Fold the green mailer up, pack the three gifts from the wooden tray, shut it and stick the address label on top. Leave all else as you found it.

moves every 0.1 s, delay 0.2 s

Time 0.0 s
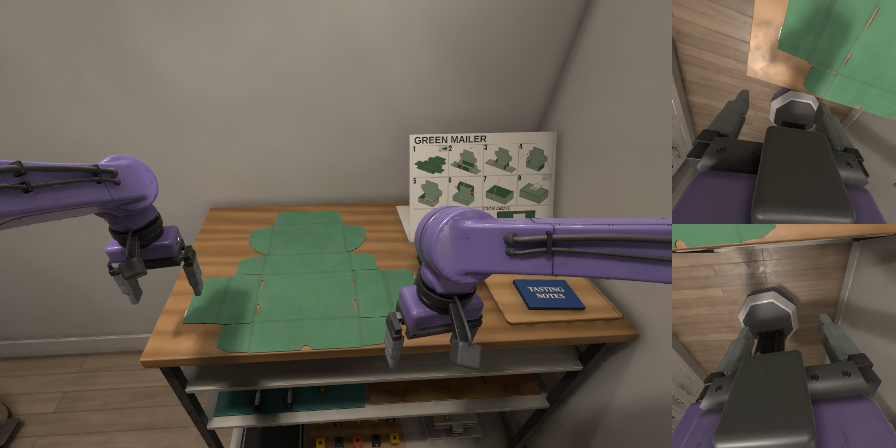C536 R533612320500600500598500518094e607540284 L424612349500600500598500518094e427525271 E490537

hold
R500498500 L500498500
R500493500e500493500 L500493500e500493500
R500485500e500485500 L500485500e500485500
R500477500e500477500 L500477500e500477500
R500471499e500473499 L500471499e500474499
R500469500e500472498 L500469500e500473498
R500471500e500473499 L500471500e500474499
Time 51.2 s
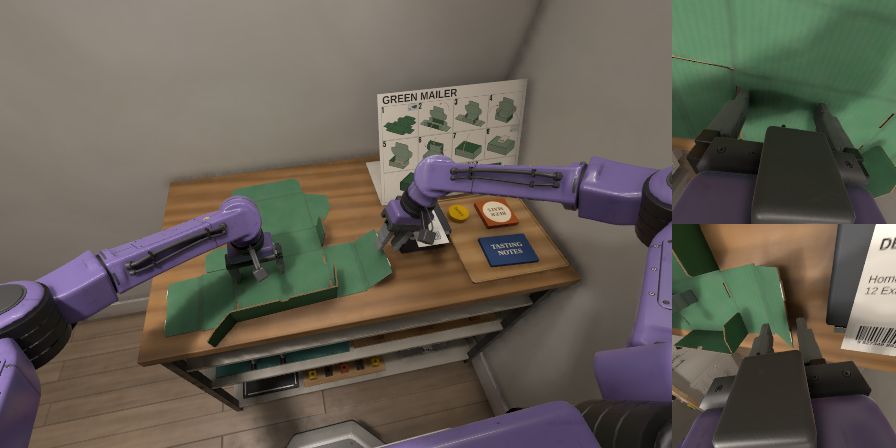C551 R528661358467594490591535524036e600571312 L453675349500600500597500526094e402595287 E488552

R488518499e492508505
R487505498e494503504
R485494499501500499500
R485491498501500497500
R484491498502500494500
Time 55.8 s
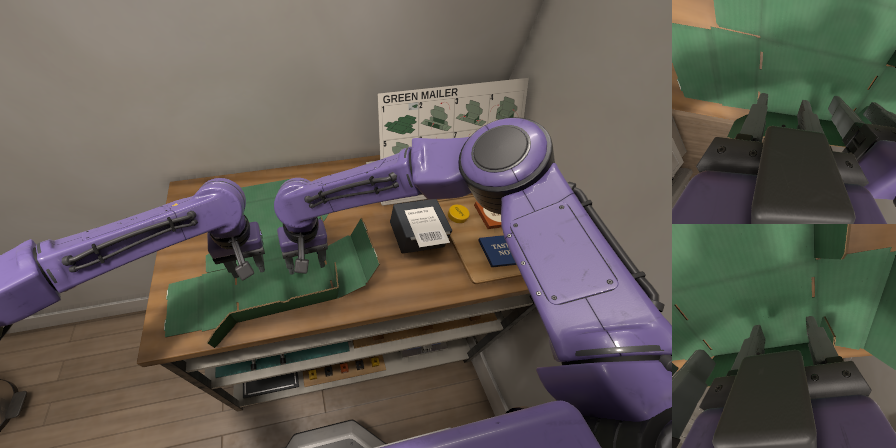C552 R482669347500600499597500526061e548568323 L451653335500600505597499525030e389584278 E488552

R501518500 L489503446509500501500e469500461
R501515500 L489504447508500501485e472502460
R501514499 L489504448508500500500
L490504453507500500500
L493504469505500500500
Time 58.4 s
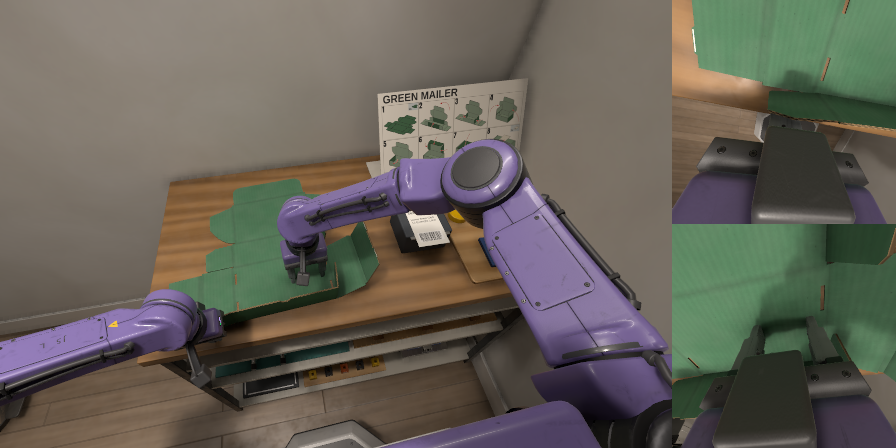C551 R482675348500600500597500526061e546573324 L434673312503597523596491526002e371588252 E488552

L504495531494501491500e507502516
L511495530491501492500
L519497527488502493500
L525500522486503495500
L530504515485503497500
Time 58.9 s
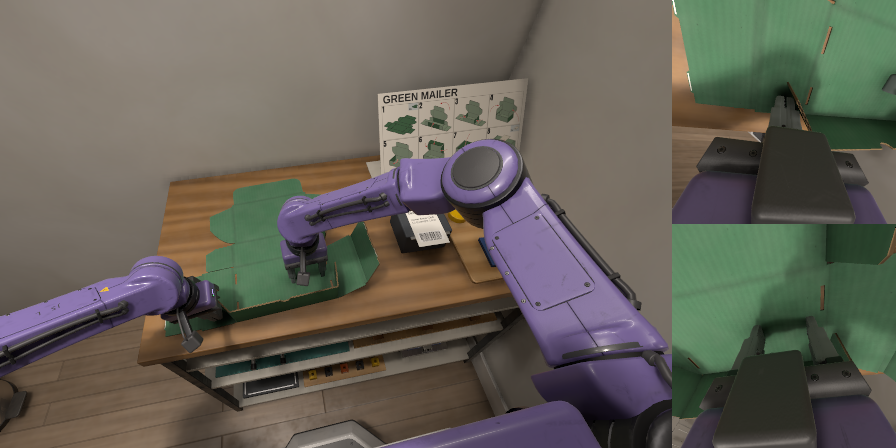C551 R482675348500600500597500526061e547573324 L435670324516598515595481526002e375588260 E488552

L532506508486503499500e527507535
L532506501489502500500
L529506495491501501500
L519505494
L508502499
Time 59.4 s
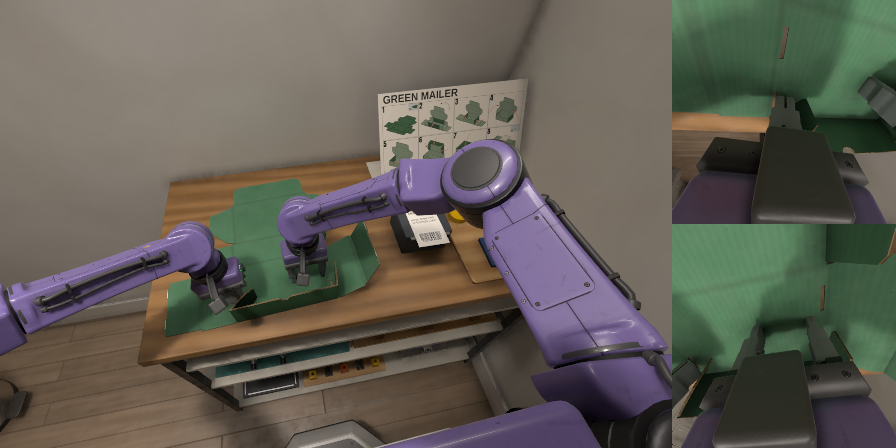C552 R482675348500600500597500526061e546573324 L448672328519598494595483526002e386591274 E488552

L497496513
L491490526501500500500
L486478532504500501500e501493503
L480470531507500502522
L469474531508500504500
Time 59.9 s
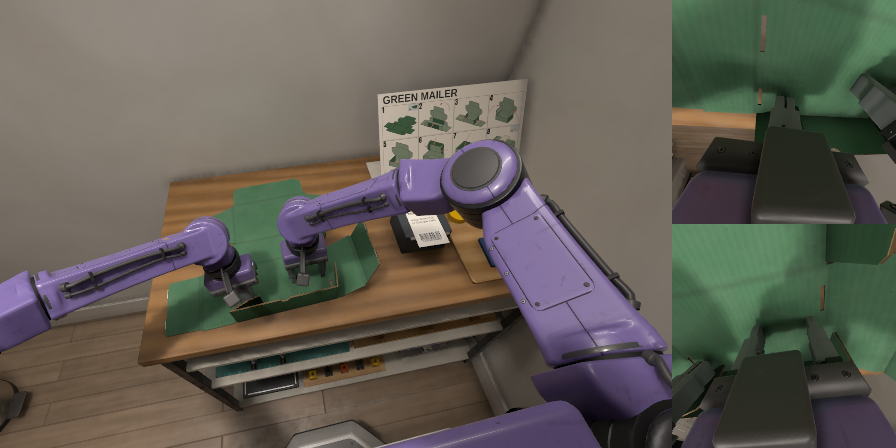C551 R482675348500600500597500526061e547573324 L450670332518598491595485526002e388589278 E488552

L460485534506499506540
L454499537504499507526e503497504
L453507538502499506500e507504506
L456520534502499504500e510512508
L463529529501499503500e513515508
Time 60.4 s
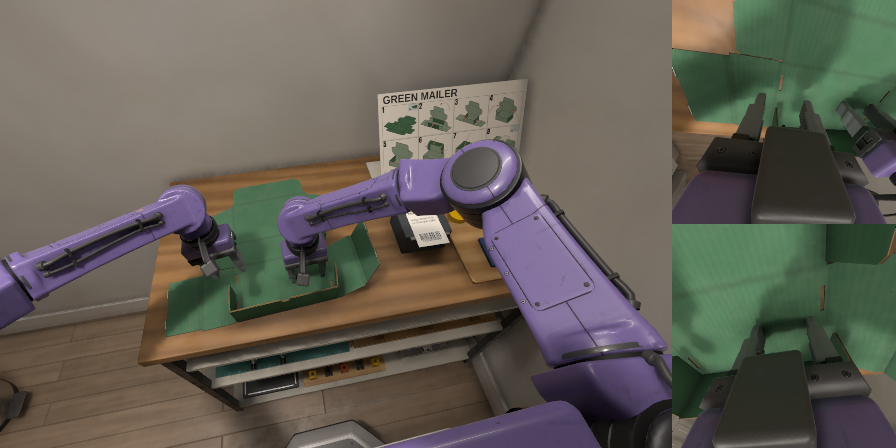C551 R482675348500600500597500526061e546573324 L434662347511599501596489525050e388586278 E488552

L475534518e513518508
L488531510
L496523504
L500513502
hold
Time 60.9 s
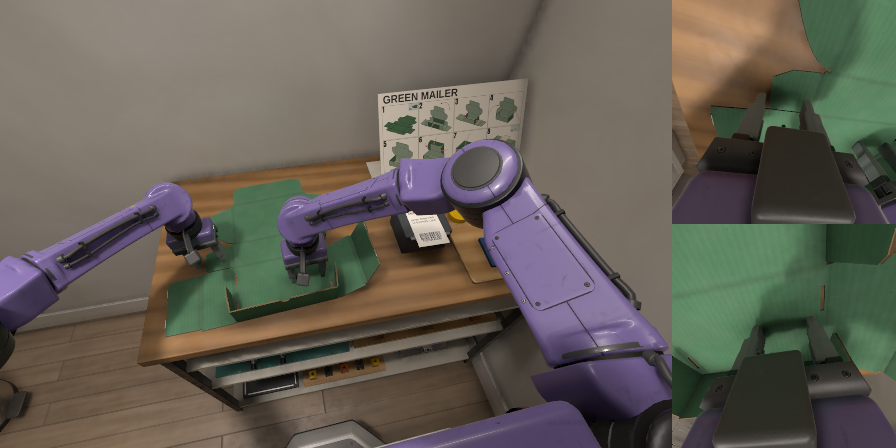C552 R482675348500600500597500526061e547573324 L422674356508600501596492526050e393592281 E488552

hold
R501512499 L506503503
R501513499 L510503504
L511503504
L506502503
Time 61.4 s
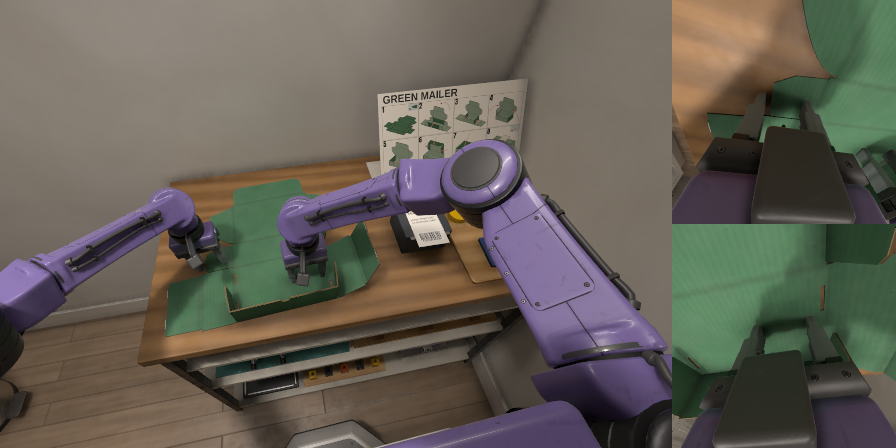C551 R482675348500600500597500526061e546573324 L422675357507600502596493526050e394593282 E488552

L504497503
L504492503
L505487503
L507486503
L508486504
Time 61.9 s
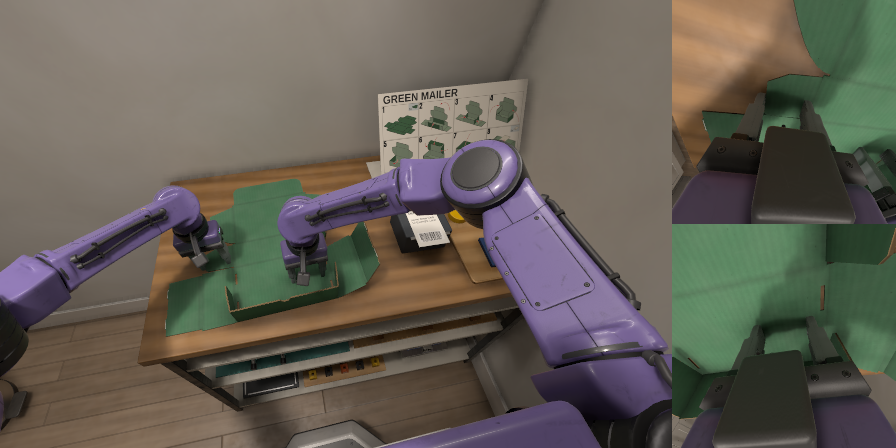C551 R482675348500600500597500526061e547573324 L424673357506600502596493526051e394591282 E488552

L511487504
L516485506
L523483507e506495506
L530484509502500498500e508497508
L536488511504500498493e508498506
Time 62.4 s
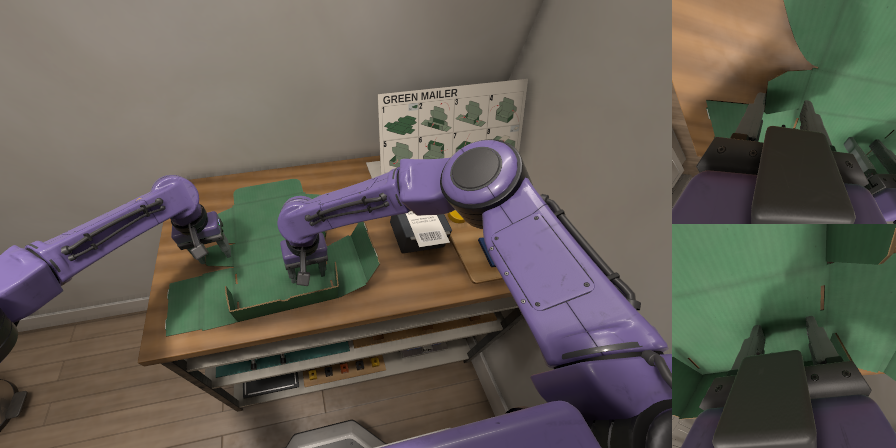C551 R482675349500600500597500526061e547573325 L427666358506600502596494526052e394587284 E488552

L540496512507500496500e507501505
L542507512509500493483e506506504
L537521511510499489500e501515498
L529531510511499486494e496522492
L517536507509499486500e494526489
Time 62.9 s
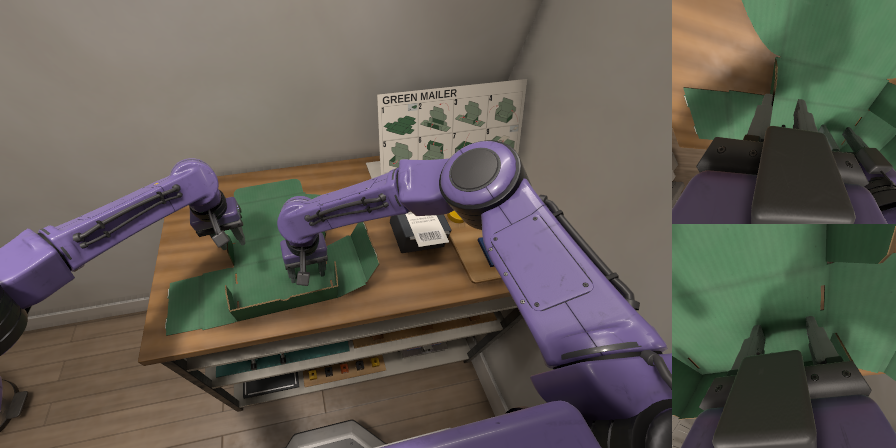C551 R481675349500600501597500526061e545573325 L442659363509599511596489526031e397587286 E488552

L513529506507499487500
R501513499 L507519503
L502508502501500497511
L495489500498500504500
R501513499 L490473499495501509514
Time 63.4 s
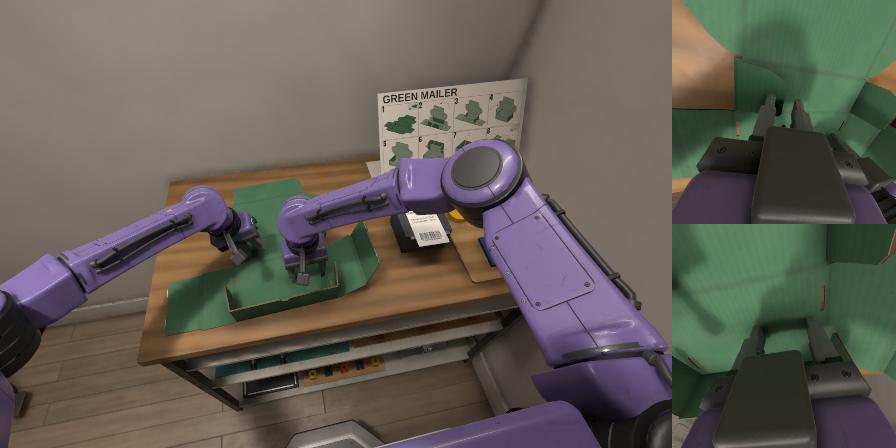C551 R482675348500600500597500526061e546573324 L449670364525595521592470525026e396594283 E488552

L484463498492501513500e503474509
L479464498490501513493e505477509
L472475503490501509500
L467489508491501504492
L463500512492501501500
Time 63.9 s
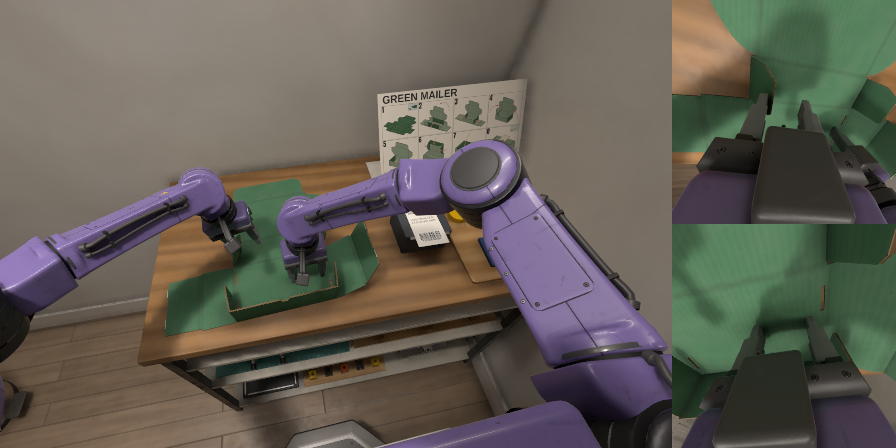C551 R482675348500600500597500526061e546573324 L443658362511599512596486526040e396585286 E488552

L464505513494501499500
L475504510
L488504506498500499500
hold
hold
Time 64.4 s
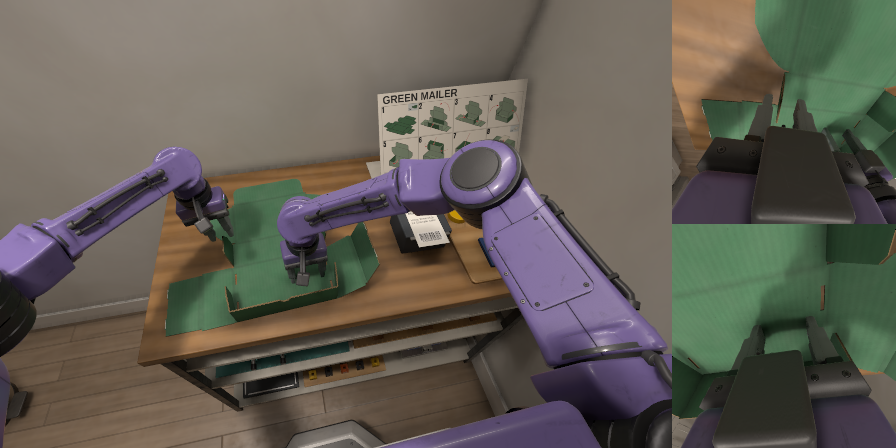C551 R482675348500600500597500526061e546573324 L430657366510599503596489525032e399585287 E488552

hold
hold
L501509503500500501495
L502516503500500502500
L503522503499500502495e509511503
L503522503499500502495e509513502
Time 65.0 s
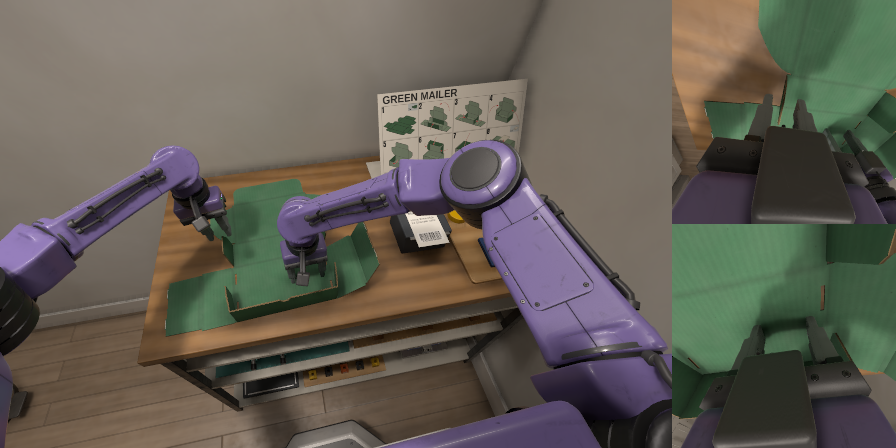C551 R482675348500600500597500526061e546573324 L429658367510599503596490526027e400586288 E488552

L502517503e507509502
L501511503500500501495
L500505503
L499503502500500500495
hold
